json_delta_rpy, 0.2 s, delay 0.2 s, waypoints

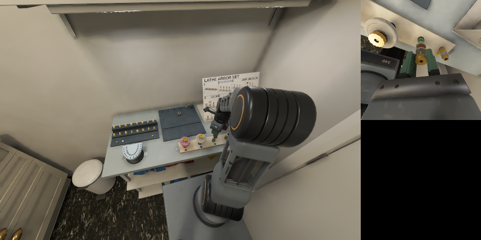R 363 -151 113, 0 0 -100, 57 -82 0, 26. Base. Camera 16 147 664, 65 -16 -75, -24 -97 0

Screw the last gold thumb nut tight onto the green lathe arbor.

{"arm": {"position": {"x": 0.3, "y": -0.3, "z": -11.9}, "grip": 0.00}}
